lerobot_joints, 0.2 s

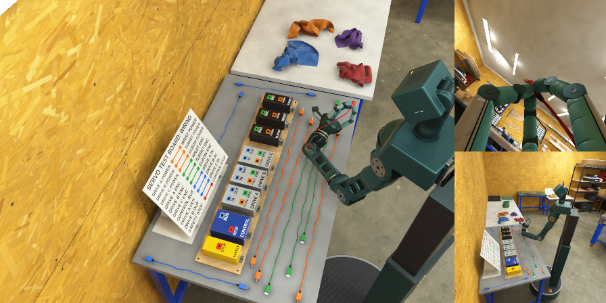R joints 15 14 74 -116 -66 142, 421 -286 305, -28 -59 76, -64 70 31, 4, tips 0 -3 146, 12 7 150, -12 7 150. Torso joints 706. Base. Camera -207 841 1556, 49 -38 -78, -66 -75 -5
{"j1.pos": 15.5, "j2.pos": 13.7, "j3.pos": 74.1, "j4.pos": -115.8, "j5.pos": -65.6, "j6.pos": 142.1, "grip.pos": 2, "thumb_x.pos": 0.0, "thumb_y.pos": -3.3, "thumb_z.pos": 146.2, "index_x.pos": 11.5, "index_y.pos": 6.7, "index_z.pos": 150.5, "middle_x.pos": -11.8, "middle_y.pos": 6.8, "middle_z.pos": 150.4, "t1.pos": 706.0, "forward.pos": 0.0, "left.pos": 0.0, "turn_left.pos": 0.0}

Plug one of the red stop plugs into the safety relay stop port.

{"j1.pos": 13.0, "j2.pos": 13.9, "j3.pos": 78.0, "j4.pos": -113.1, "j5.pos": -66.2, "j6.pos": 147.7, "grip.pos": 0, "thumb_x.pos": 1.0, "thumb_y.pos": -3.3, "thumb_z.pos": 146.2, "index_x.pos": -12.5, "index_y.pos": -1.3, "index_z.pos": 135.5, "middle_x.pos": 12.2, "middle_y.pos": -1.2, "middle_z.pos": 135.4, "t1.pos": 706.0, "forward.pos": -0.1, "left.pos": 0.0, "turn_left.pos": 0.0}
